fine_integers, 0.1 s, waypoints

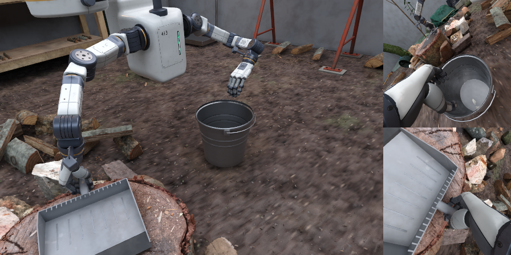R 345 -592 314, 10 45 -89, -43 -78 -45, 0, tips 16 50 120, 23 61 122, 4 55 117, -13 73 122, -15 32 80. L 343 162 340, -1 -11 -99, 0 99 -11, 60, tips 14 -9 124, 21 -84 125, 4 -85 126, -12 -85 122, -28 -87 109. Camera 955 -737 849, -60 58 -55, 72 69 -7
34467,-59249,31395,-25869,6230,128,0,1643,5023,12026,2268,6091,12235,368,5488,11672,-1266,7291,12206,-1466,3171,8014,34313,16178,33981,-7,-31292,1781,6022,1446,-897,12392,2085,-8385,12536,395,-8453,12557,-1243,-8529,12193,-2767,-8672,10899

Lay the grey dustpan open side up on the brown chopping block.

34551,-59359,31429,-25914,6191,-55,94,1957,6694,11098,2138,5029,11831,436,4926,11339,-1268,7274,12202,-1719,3503,8364,34276,16147,34018,-8,-31294,1784,6021,1447,-891,12391,2082,-8402,12536,392,-8448,12561,-1247,-8512,12192,-2766,-8659,10881
